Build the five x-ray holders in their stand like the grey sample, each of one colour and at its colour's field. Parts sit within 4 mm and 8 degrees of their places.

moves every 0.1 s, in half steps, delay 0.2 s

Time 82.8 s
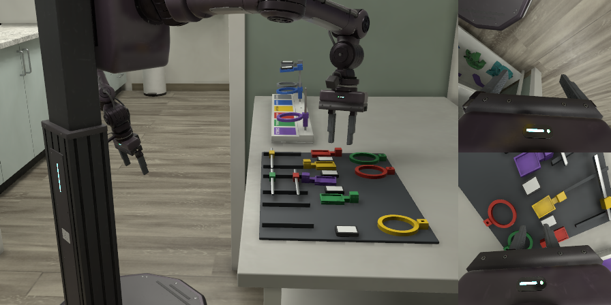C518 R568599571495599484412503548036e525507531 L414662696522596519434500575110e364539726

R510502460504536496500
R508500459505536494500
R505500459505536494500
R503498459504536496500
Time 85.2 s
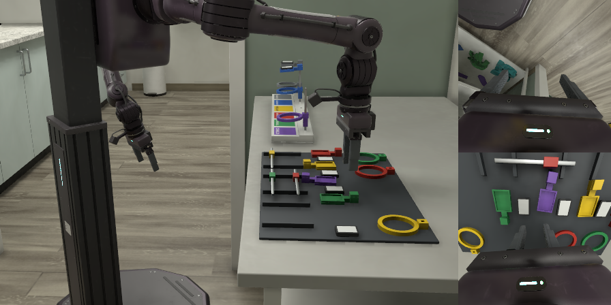C518 R564599532500600500497500600036e495514515 L425662706524596517443500582110e380539742

B506505486
hold
hold
hold
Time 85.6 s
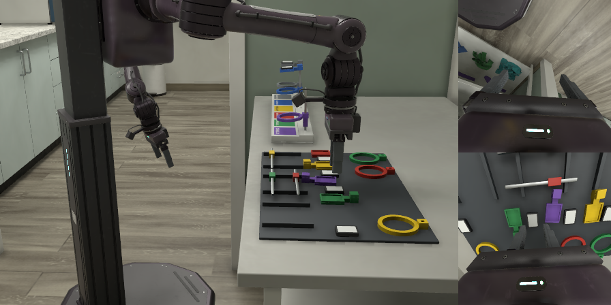C518 R557599528500600500507500600036e486514517 L437663715526596514452500588110e395539755

hold
hold
hold
hold
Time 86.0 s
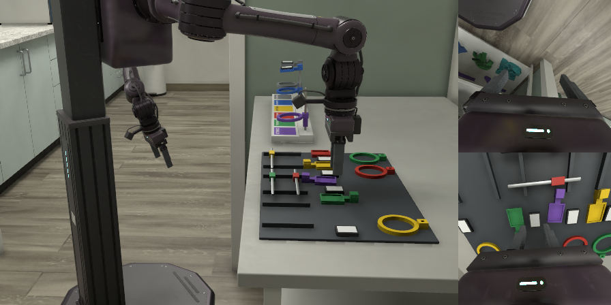C518 R557599527500600500507500600036e486514517 L436662714526596514452500588110e394539755

hold
hold
R497514500
R497530500
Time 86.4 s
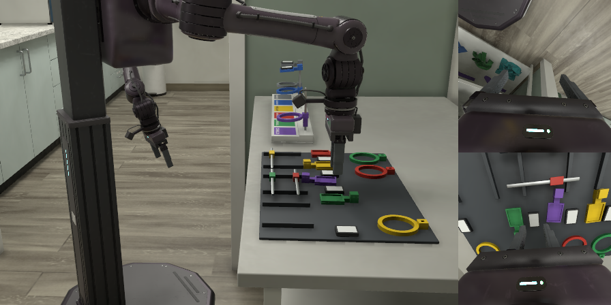C518 R557599527500600500507500600036e487514517 L436662714526596514452500588110e394539755

R496538499
R496540499
R496534499
R497524500
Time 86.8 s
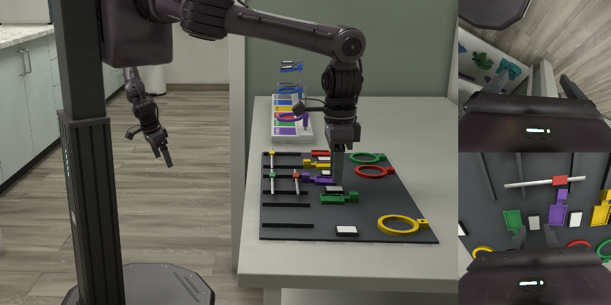C518 R557605527500600500507500600036e488513517 L436662714526596514452500588110e394539755

R499512501
hold
hold
R497498500500500500490
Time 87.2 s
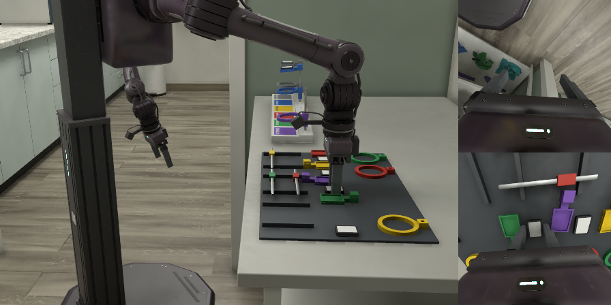C518 R556611527500600500507500600036e489513518 L436662714526596514452500588110e394539755

hold
hold
hold
hold
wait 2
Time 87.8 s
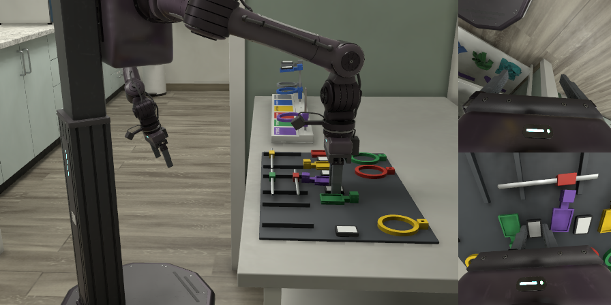C518 R556611527500600500507500600031e489513518 L436662714526596514452500588110e394539755

hold
hold
hold
R497496503
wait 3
R497484500
R496470504
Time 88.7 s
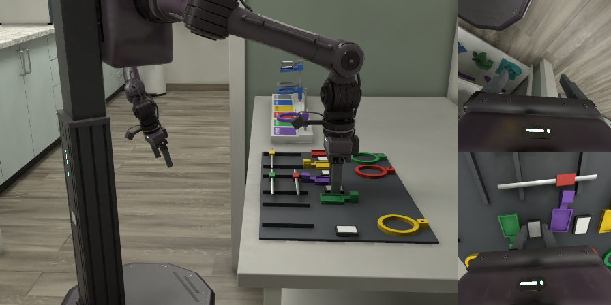C518 R556611527500600500507500600030e489513518 L436662714526596514452500588110e394539755

R494470516500504500500
R491476530500508500500
R488488546500510500500
R487498556500512500500
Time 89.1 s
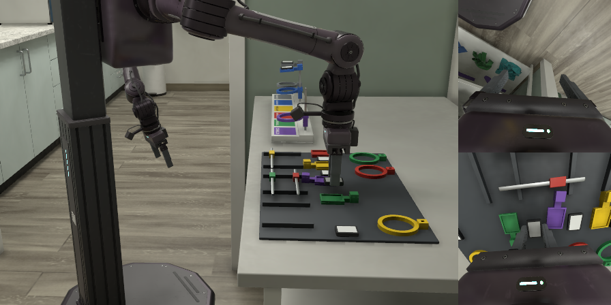C518 R556606529500600500509500600030e488513517 L436662714526596514452500588110e394539755

R488506549500510500500
R490510534500508500500
R494506519
hold
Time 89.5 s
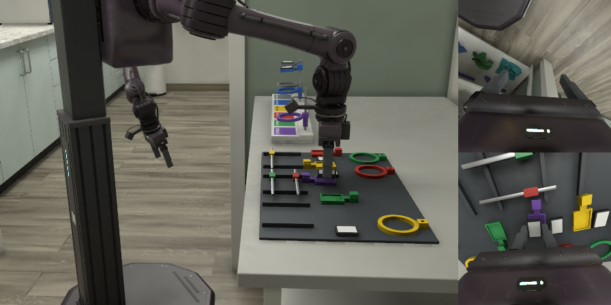C518 R554607539500600500516500599030e488513517 L436662714526596514452500588110e394539755

hold
hold
R499504499
R500512497
R500514497501500501500
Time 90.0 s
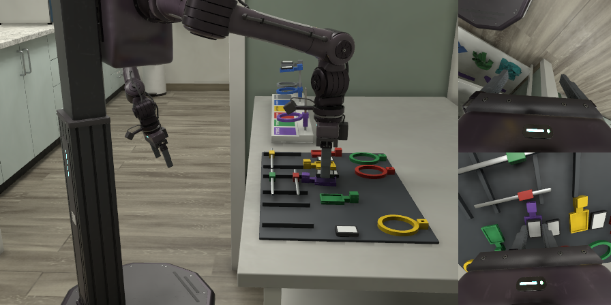C518 R553607541500600500518500598030e489513518 L436662714526596514452500588110e394539755

R499510499
hold
hold
R497498500500500500510
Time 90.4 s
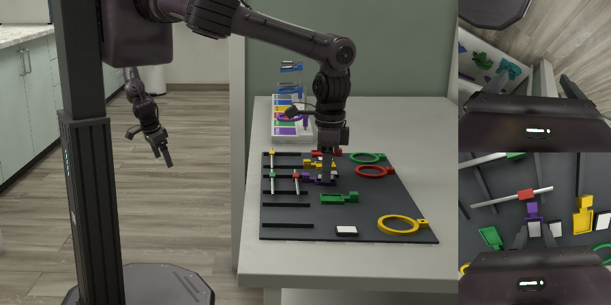C518 R554610540499600500518500598030e490513518 L436662714526596514452500588110e394539755

R497498500500500500505
hold
hold
hold
hold
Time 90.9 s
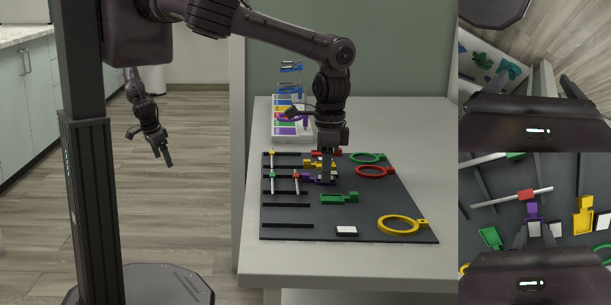C518 R554610540499600500518500598036e490513518 L436662714526596514452500588110e394539755

R497496500
R497482500
R496468502
R486468503500500503500
R476472505502500507500
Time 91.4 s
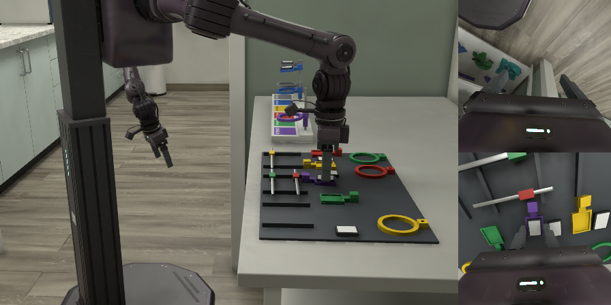C518 R554608540499600500518500598035e489513518 L436662714526596514452500588110e394539755

R468482506502500513500
R465492506504500517500
R468496506504500520500e523488508
R473492505502500521500e530480512 Le503498500
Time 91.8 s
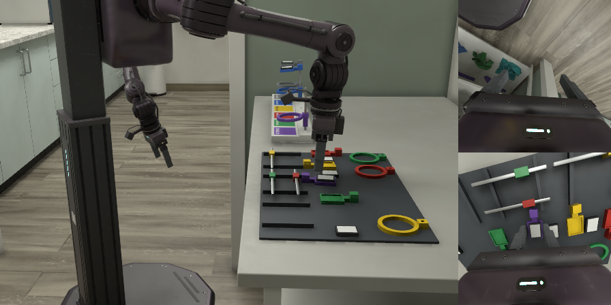C518 R548603541492600502518500598035e488513517 L436662714526596514452500588110e394539755

R478490504502500518500e529478513 Le499500501
R485492502502500513500e520482511 Le499502501
R487490502502500510500e516484509
R490494505502500507500e512490508
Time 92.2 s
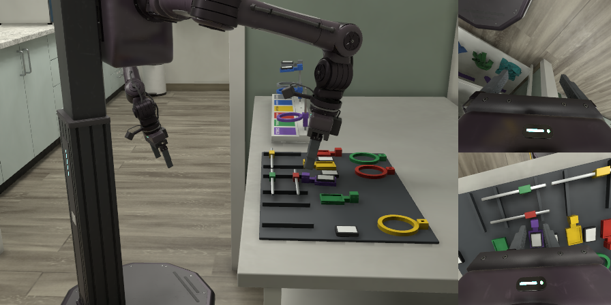C518 R543602542478598504518500598035e492509519 L436662714526596514452500588110e395539755

Re506494505
hold
hold
R497500500
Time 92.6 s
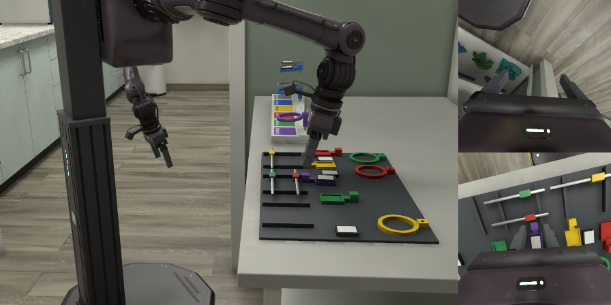C518 R542601543475597505518500598035e495507520 L436662714526596514452500588110e395539755

R497514500
R499530499
R499534499
R499530499
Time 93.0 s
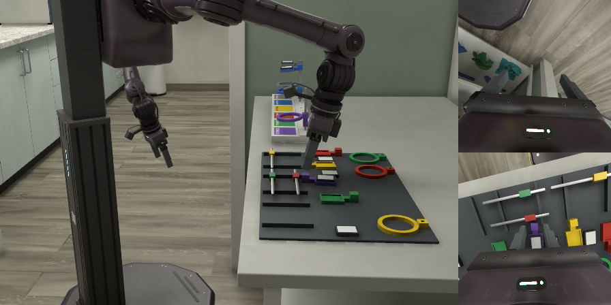C518 R542603543475597505518500598035e495507521 L436662714526596514452500588110e395539755

R497516500
hold
R497498500
R497498500500500500465
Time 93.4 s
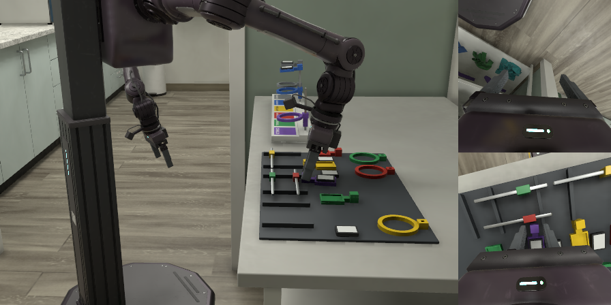C518 R542609542474597505518500598035e497508521 L436662714526596514452500588110e395539755

hold
hold
hold
hold
hold
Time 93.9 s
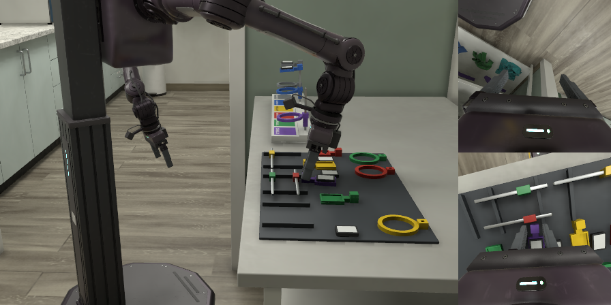C518 R542609542474597505518500598025e497508521 L436662714526596514452500588110e395539755

hold
hold
R499478501
R497458503500496500500
R492456509500488500500
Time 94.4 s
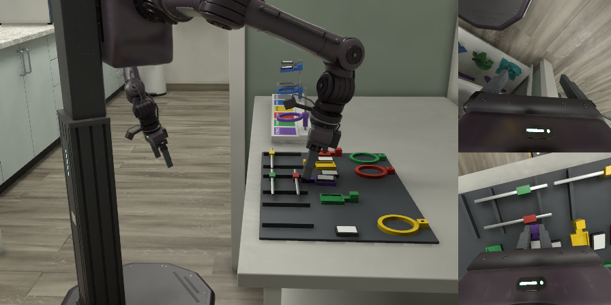C518 R542608542474596505518500598017e497508521 L436662714526596514452500588110e395539755

R487464518500480500500e494486497
R484472523499472499500e500478503 Le501498501
R481476526500466500500e504478504
R479478529500464500500e503478506
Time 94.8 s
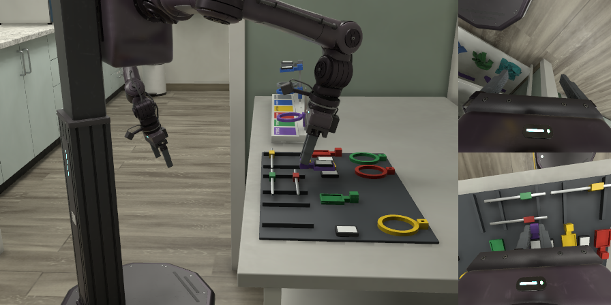C518 R541600545474597502507500600017e495506521 L436662714526596514452500588110e395539755

R481474529500464500500e506478505
R477476531500464500500e509480508
R483476530501464499500e506474508
R481480529500464500500e507478510
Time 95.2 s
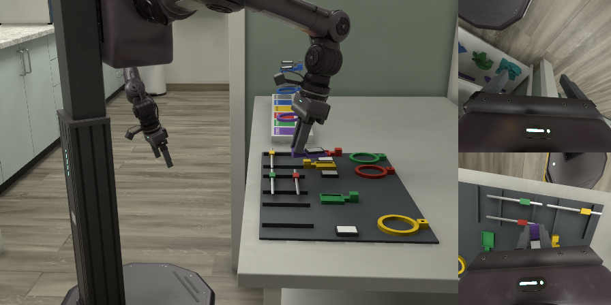C518 R537595551475597494479500598017e496501522 L436662714526596514452500588110e395539755

R481476529500464500500e507478510
R481476529500464500500e509482508
R481476529500464500500e509476511
R483478528500464500500e509468514
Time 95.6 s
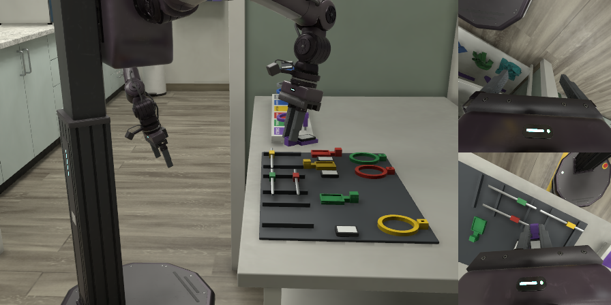C518 R533590557478597488453500588017e497494523 L436662714526596514452500588110e395539755

R484478526501464501500e511458521
R486478527501464501500e512448528
R487478529500464500500e511440535
R488478530500464500500e510436542
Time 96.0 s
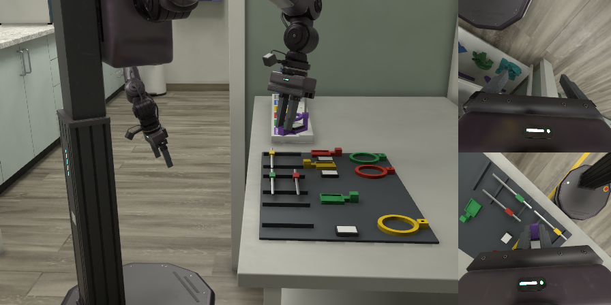C518 R530585564481597482430500572017e499487527 L436662714526596514452500588110e395539755

R490480529501464499500e506438544
R491480527501464499500e504454534
R494480527500464500500
R497482527500464500500
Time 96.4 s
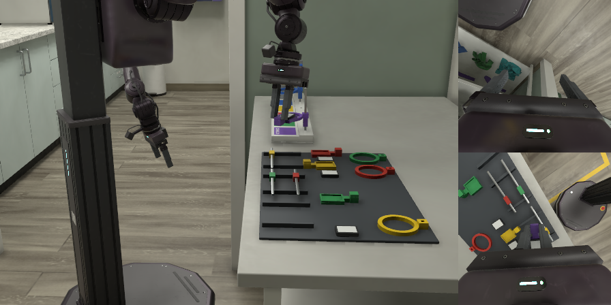C518 R528581570488597477413500549017e501473535 L436662714526596514452500588110e395539755

R498482526500464500500
R501482525501464501500
R502482524501464501500
R505484524501464499500
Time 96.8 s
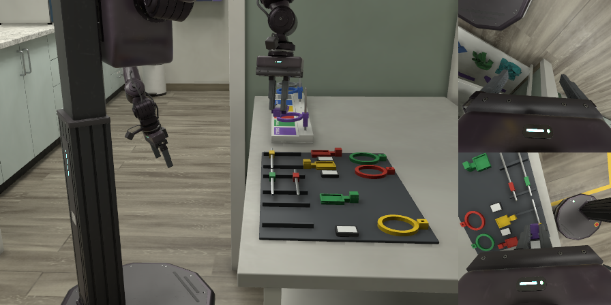C518 R528577576494597475403500523017e502469540 L436662714526596514452500588110e395539755

R507486525501462499500
R511488526500462500500
R514488526500464500500e511494521
R514488529500464500500e512496519
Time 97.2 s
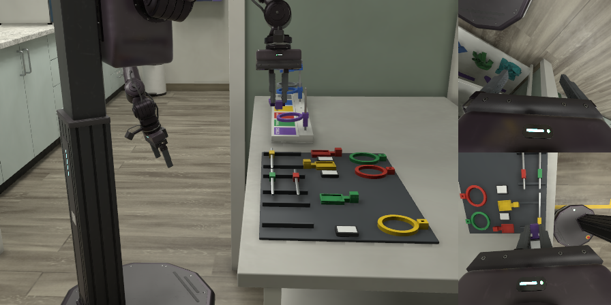C518 R529574582501597475400500495017e503465544 L436662714526596514452500588110e395539755

R514490532501464499500
R514492535501464499500
R513492536500464500500
R513492536500464500500e518504519
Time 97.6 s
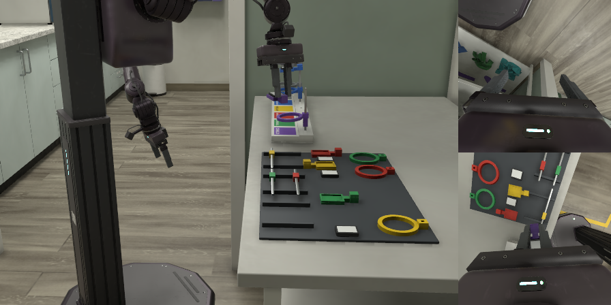C518 R533572589509597476405500467017e505463548 L436662714526596514452500588110e395539755

R514494538500464500500e519512512
R517494538501464499500e515504519
R516494539501464499500e518504519
R514494540500464500500e522510518
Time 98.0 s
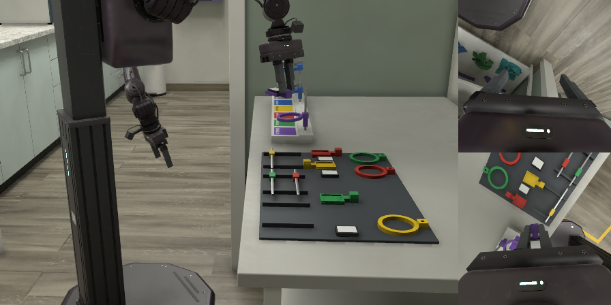C518 R537571598515597479418500442017e508463552 L436662714526596514452500588110e395539755

R514496543500464500500e518506519
R514496543501464499500e514502524
R514494543501464499500e519510515
R514496543500462500500e519510518
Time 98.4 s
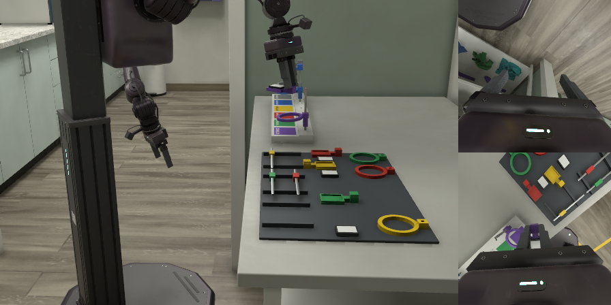C518 R540570607520597484437500422017e512464556 L436662714526596514452500588110e395539755

R514498543500462500500e514504524
R516496545500464500500e514506521
R515496546503466500500e518514516
R514496543501466499500e518512516
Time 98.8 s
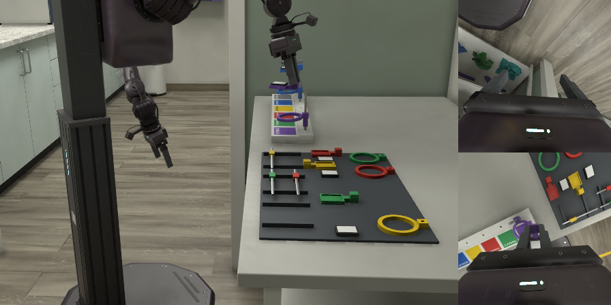C518 R544569617524596490462500407017e515465561 L436662714526596514452500588110e395539755

R513498539500468500500e518512516
R510498531500474500500e515514514
R507498522501482499500e510512507
R502498510501490499500e506508503
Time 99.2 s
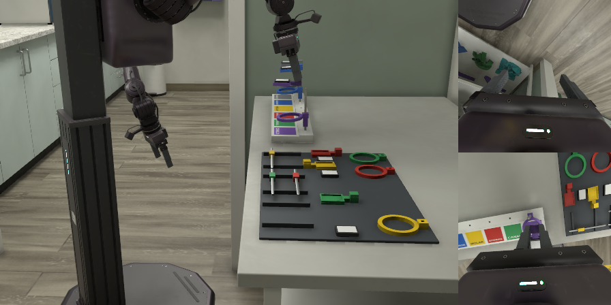C518 R547569627526597496486500401017e519468564 L436662714526596514452500588110e395539755

hold
R499498499
hold
hold
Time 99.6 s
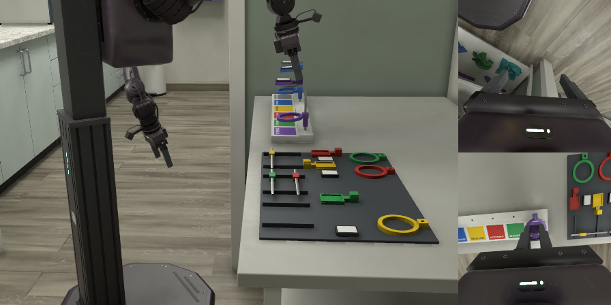C518 R548569629527596498493500400017e520469564 L436662714526596514452500588110e395539755

hold
R498500496
R500500494
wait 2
R499498499499500501500
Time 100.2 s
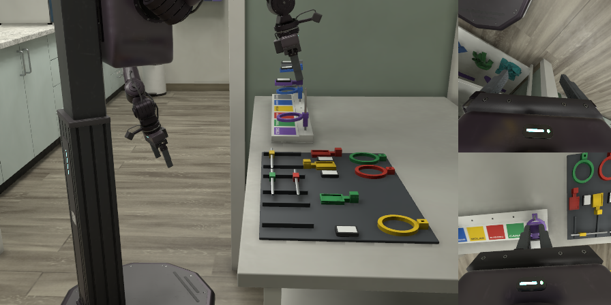C518 R548569629527596498492500400017e520469564 L436662714526596514452500588110e395539755

hold
R503500497500500500500
R511502497500500497500
R517504496501500496500
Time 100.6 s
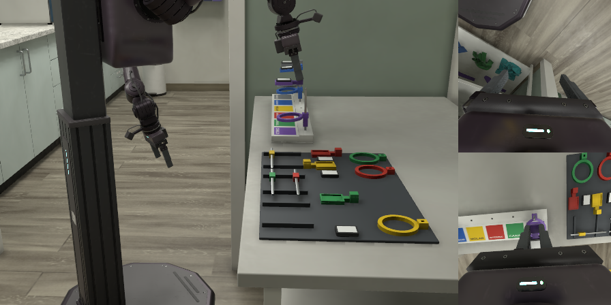C518 R548569629526597498492500400017e520469565 L436662714526596514452500588110e395539755

R517504496501500496500
R511506497
R504512498
R500518500
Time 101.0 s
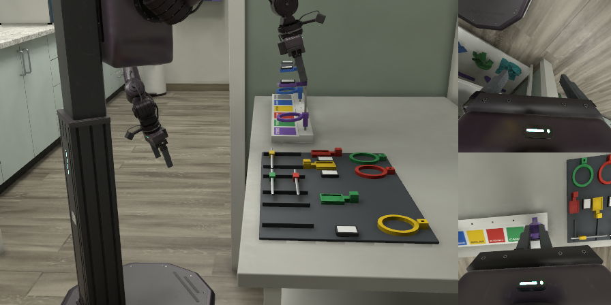C518 R552570629528596498492500400017e520470565 L436662714526596514452500588110e395539755

R500524500
R499520499
R499508499
R497502497
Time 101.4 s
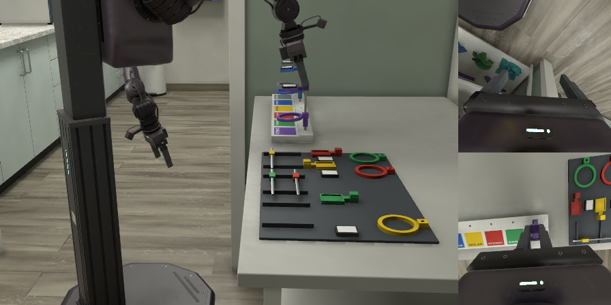C518 R552574629529596498492500400017e522471566 L436662714526596514452500588110e395539755

hold
hold
R497502497499500501518
hold
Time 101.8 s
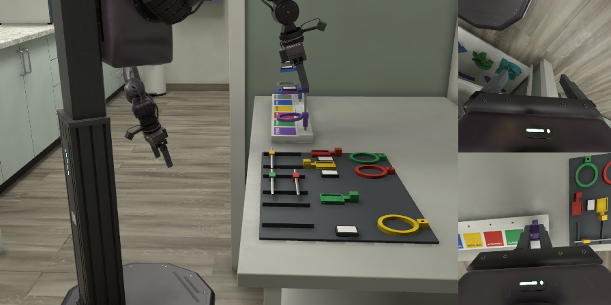C518 R552575629529596498492500400017e522471566 L436662714526596514452500588110e395539755

R499502499500500500500
hold
hold
hold
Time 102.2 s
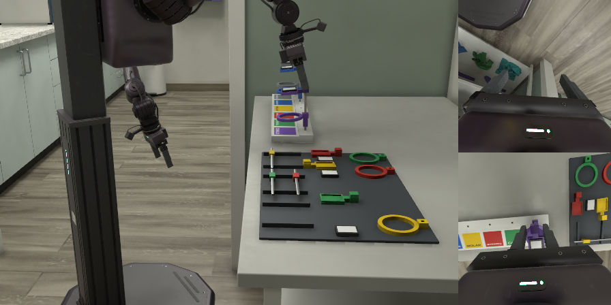C518 R552575629529596498492500400035e522471567 L436662714526596514452500588110e395539755

R498486496
R498464496
R495450487503506503497
R490448472506514505500
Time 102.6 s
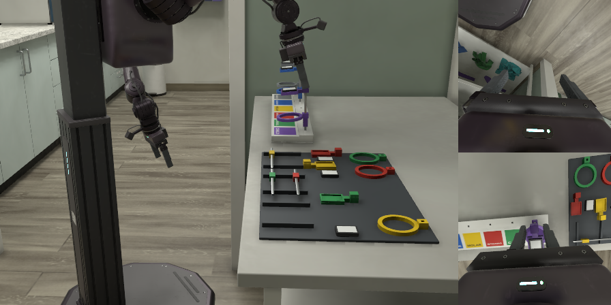C518 R552573629529596498492500400035e522471566 L436662714526596514452500588110e395539755

R487456455509520508500
R482470446513524512500
R479488446515528514500
R477506454515532514500
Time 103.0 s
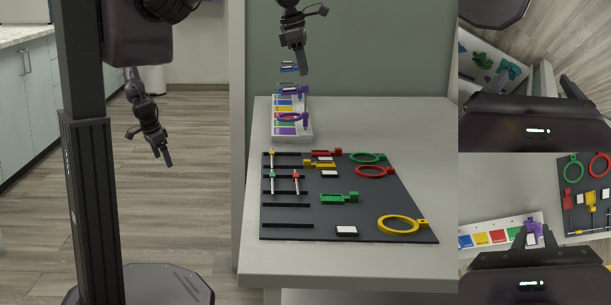C518 R550563622524597500481505402032e516470556 L436662714526596514452500588110e395539755

R476518461516532515500e478538444
R473522464516532515500
R473526467516532512500e475554444
R473530467516532512500e471556449
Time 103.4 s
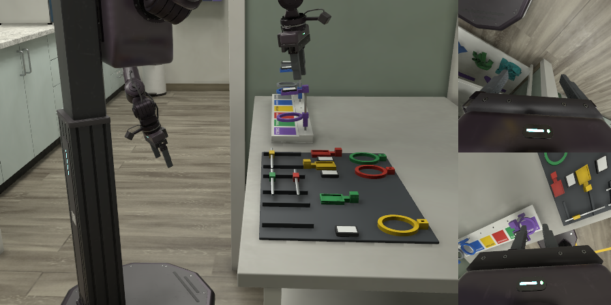C518 R545565612514599508457513411032e511478541 L436662714526596514452500588110e395539755

R475528471515528514500e471552457
R478524477513524512500e476556467
R481522480510522509500e479576467
R482520487509518508500e482566475
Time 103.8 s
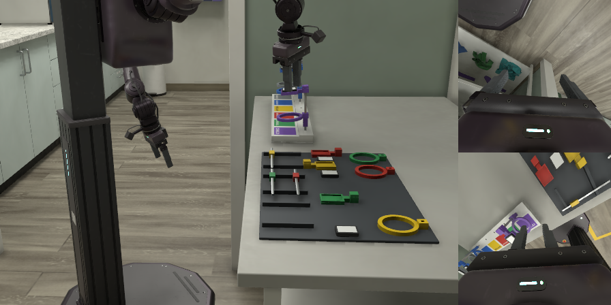C518 R540571606507598518437518425032e504491529 L436662714526596514452500588110e395539755

R485516489507512507500
R488512486506512505500
R487512485504512504500
R487512488504510504500
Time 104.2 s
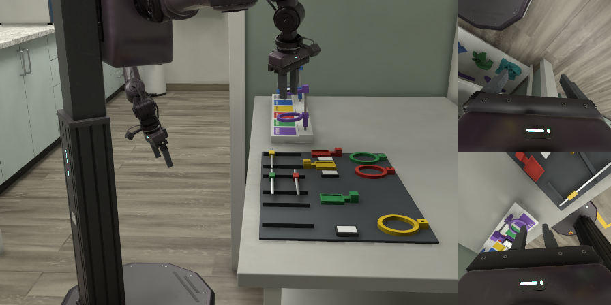C518 R537575603504597524427519434032e500501524 L436662714526596514452500588110e395539755

R490512488506512505500
R485520484510518509500
R479530475513526512500
R478534471516530512500
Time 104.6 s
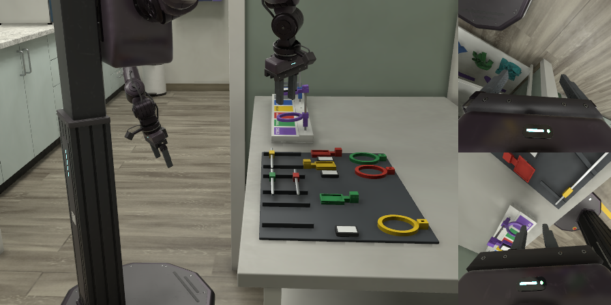C518 R535579601502596528420518443032e494491523 L436662714526596514452500588110e395539755

R478536471518532513500
R478538471518532513500
R480538471516532515500
R482538470516532515500
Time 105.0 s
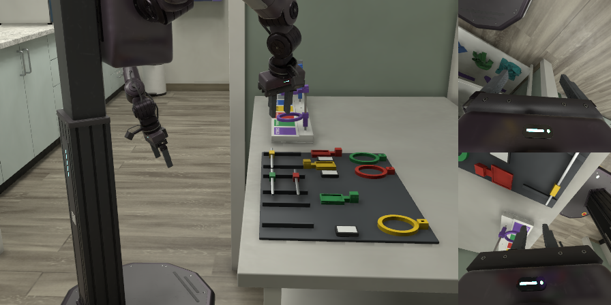C518 R531587595500592539408515465032e486483522 L436662714526596514452500588110e395539755

R483538468516530512500
R485538469516530512500
R486536471515530514500
R489530476512524511500
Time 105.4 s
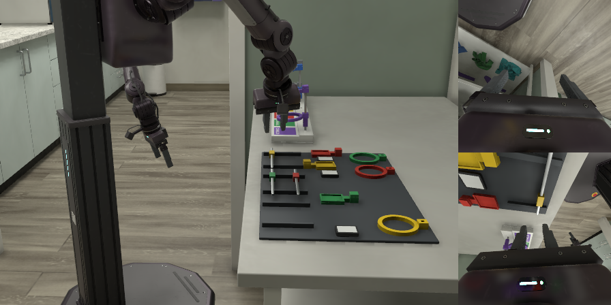C518 R527595588501587550401508489032e482481521 L436662714526596514452500588110e395539755

R494524480509516508500
R494514489504510504500
R496504496501504501500
hold
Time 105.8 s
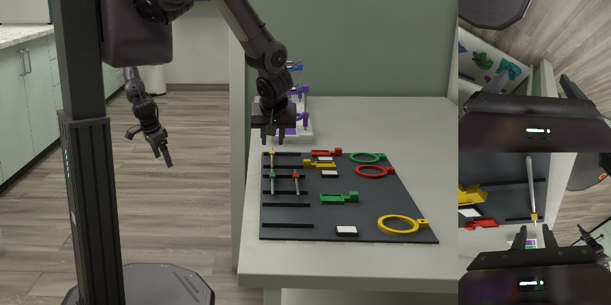C518 R525602583503582557400500506032e482483521 L436662714526596514452500588110e395539755

hold
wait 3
R496498502
hold
hold
